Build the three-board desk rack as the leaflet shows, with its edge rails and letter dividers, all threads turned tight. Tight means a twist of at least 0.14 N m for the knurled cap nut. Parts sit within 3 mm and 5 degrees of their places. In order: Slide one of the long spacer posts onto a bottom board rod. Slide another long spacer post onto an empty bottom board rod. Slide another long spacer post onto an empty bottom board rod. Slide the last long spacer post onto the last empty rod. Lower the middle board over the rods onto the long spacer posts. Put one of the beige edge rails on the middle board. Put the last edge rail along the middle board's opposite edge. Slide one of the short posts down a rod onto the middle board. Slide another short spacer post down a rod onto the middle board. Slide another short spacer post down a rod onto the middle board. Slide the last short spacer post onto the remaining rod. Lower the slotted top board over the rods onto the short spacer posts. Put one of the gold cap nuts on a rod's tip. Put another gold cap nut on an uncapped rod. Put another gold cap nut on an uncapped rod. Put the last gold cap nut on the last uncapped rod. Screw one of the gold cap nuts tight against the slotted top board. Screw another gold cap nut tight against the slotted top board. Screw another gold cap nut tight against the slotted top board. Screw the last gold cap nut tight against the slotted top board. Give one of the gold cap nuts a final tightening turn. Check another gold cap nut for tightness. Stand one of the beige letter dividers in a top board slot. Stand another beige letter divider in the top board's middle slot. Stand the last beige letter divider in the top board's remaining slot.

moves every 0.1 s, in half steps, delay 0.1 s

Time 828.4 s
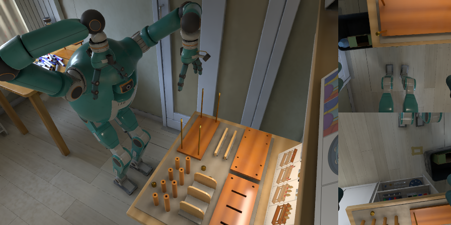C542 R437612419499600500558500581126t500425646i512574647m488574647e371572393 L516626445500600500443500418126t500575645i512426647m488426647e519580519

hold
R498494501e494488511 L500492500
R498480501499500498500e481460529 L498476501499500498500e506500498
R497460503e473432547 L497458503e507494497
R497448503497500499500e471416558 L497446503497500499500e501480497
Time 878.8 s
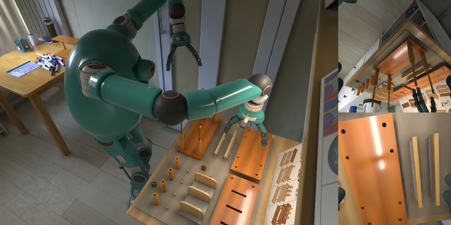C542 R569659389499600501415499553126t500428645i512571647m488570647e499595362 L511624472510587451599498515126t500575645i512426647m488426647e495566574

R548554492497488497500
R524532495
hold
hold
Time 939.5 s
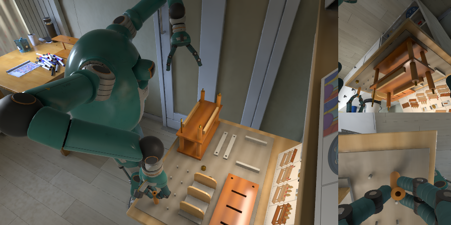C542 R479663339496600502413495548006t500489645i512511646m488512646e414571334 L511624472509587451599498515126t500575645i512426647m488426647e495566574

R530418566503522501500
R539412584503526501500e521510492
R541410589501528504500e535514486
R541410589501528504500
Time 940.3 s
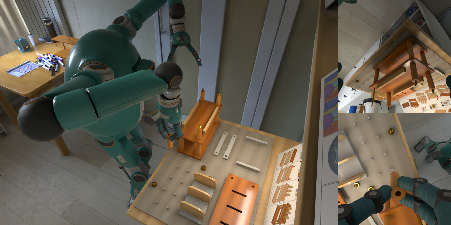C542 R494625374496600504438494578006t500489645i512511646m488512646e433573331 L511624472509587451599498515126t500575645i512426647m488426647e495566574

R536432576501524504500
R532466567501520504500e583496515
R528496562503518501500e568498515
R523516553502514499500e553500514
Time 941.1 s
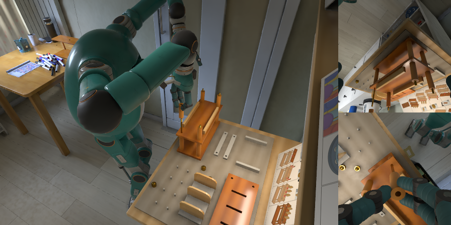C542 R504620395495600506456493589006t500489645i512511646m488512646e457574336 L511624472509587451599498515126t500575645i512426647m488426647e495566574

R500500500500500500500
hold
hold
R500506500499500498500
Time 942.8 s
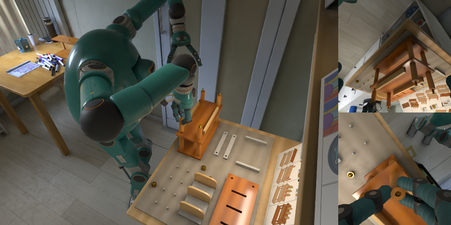C542 R504640395496600506456493589006t500489645i512511646m488512646e458579334 L511624472509587451599498515126t500575645i512426647m488426647e495566574

R500512500
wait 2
Rt500511495i500491496m500490496
Rt500504499i500497499m500496499
R500500500t500499500i500501500m500501500
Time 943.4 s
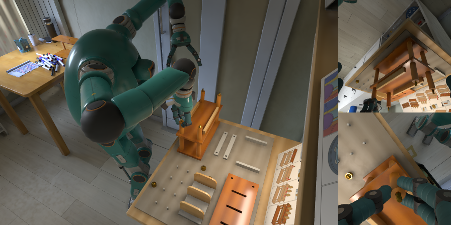C542 R504641395496600506456493589006t500488645i512511646m488513646e458580334 L511624472509587451599498515126t500575645i512426647m488426647e495566574

R500494500t500498500i500502500m500502500
R499466498t500497500i500503500m500503500
R501438497t500496500i500504500m500504500
R503434497t500487500i500514500m500513500
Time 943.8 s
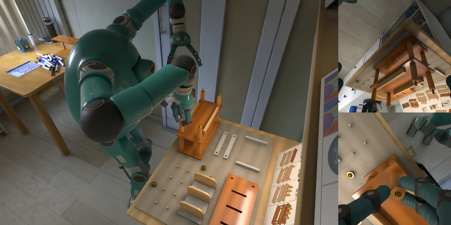C542 R504634395497600506456493589013t500485645i512515646m488516646e457578334 L511624472509587451599498515126t500575645i512426647m488426647e495566574

R508450486500496500500t500480500i500524499m500522499
R528470455497490499500t500474500i500527500m500526500
R546488420497484499500t500473500i500527500m500527500
R559498396497480499500t500473500i500526500m500527500
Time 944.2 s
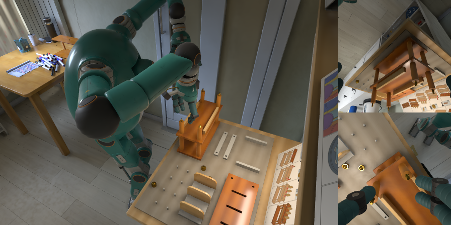C542 R509627386496600505450494586066t500459646i512542647m488542647e455577334 L511624472509587451599498515126t500575645i512426647m488426647e495566574

R564500388497478497500t500473500i500523500m500526500e492504497
R565502385497478497500t500480501i500521500m500521500e504504500
R567500384497478497500e516508502
R567502384495478498500t500492500e526510505
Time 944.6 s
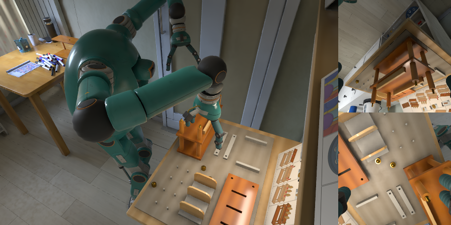C542 R523627362497600504436495577121t500431646i512569647m488570647e455578334 L511624472509587451599498515126t500575645i512426647m488426647e495566574

R567504384494478496500t500495499
R565520389494476496500t500498499
R556544401497476497500
R543580428497476497500
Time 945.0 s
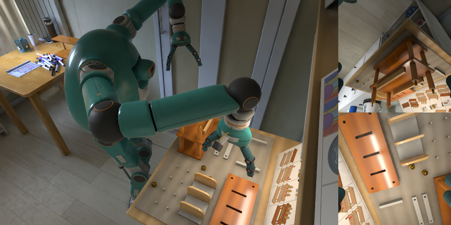C542 R537631339497600503424496565126t500428646i512570647m488571647e464582336 L511624472510587451599498515126t500575645i512426647m488426647e495566574

R530610450494476496500
R521626464494478496500
R518626469497480497500
R514604480499484496500
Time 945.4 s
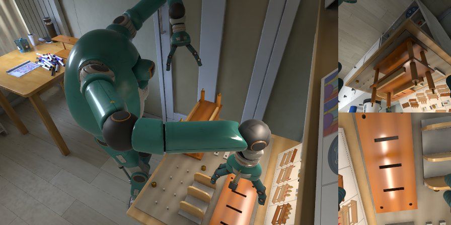C542 R542656331499600501415499552125t500428646i512570647m488571647e468592336 L511624472509587451599498515126t500575645i512426647m488426647e495566574

R508578488499490496500
R504542494
hold
hold
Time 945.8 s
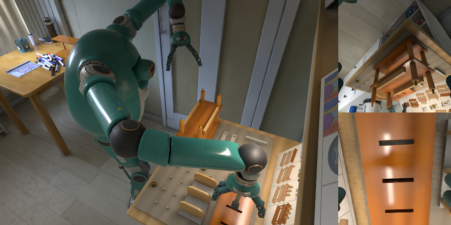C542 R543667329500600500412500548125t500428646i512570647m488571647e469596336 L511624472510587451599498515126t500575645i512426647m488426647e495566574

hold
R499522503
R497544503
R499550503
R501540502
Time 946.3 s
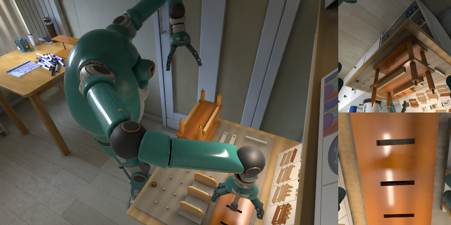C542 R543673329500600500412500548125t500428646i512570647m488571647e470599336 L511624472509587451599498515126t500575645i512426647m488426647e495566574

R500522500
hold
R500500500
hold
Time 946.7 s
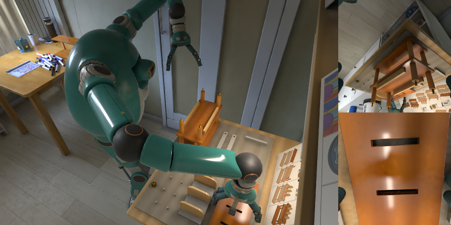C542 R543677329500600500412500548125t500428646i512570647m488571647e470600336 L511624472509587451599498515126t500575645i512426647m488426647e495566574

Rt500504500i500496500m500497500
Rt500505500i500495500m500496500
Rt500505500m500496500
Rt500503500i500496500m500496500
Rt500503500i500496500m500496500
Ri500501500
Rt500503500i500502500m500497500
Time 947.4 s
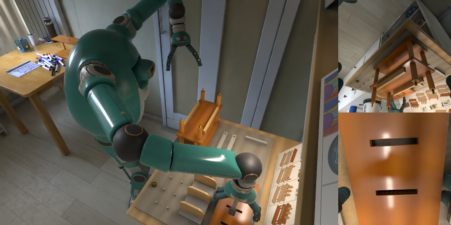C542 R543677329500600500412500548112t500435646i512564647m488564647e470600336 L511624472509587451599498515126t500575645i512426647m488426647e495566574

Rm500496500
Rt500503500m500501500
Rt500503500
Rt500504501i500495501m500496501
Rt500515502i500486503m500486502
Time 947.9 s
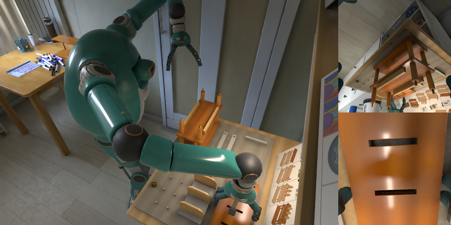C542 R543677329500600500412500548109t500439646i512565647m488564647e470600336 L511624472509587451599498515126t500575645i512426647m488426647e495566574

Rt500526501i500478503m500477502
Rt500529500i500478502m500476501
R500494500t500529500m500476501
R500466500
R501428502e495464498
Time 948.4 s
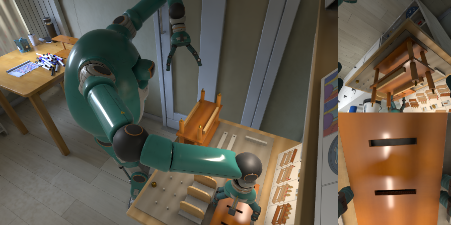C542 R543676329500600500412500548104t500440646i512561648m488561647e470599336 L511624472509587451599498515126t500575645i512426647m488426647e495566574

R501394502e496448500
R500376500e494450502
R500368500
R500368500
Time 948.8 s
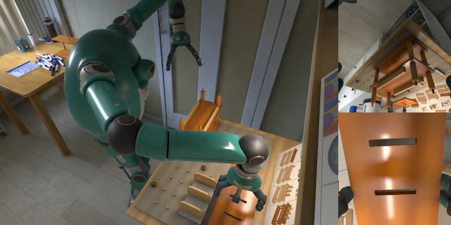C542 R543653329501600500412501548104t500440646i512561648m488561647e468589336 L511624472510587451599498515126t500575645i512426647m488426647e495566574

R500370500
R500368500
R501368502
R498372507
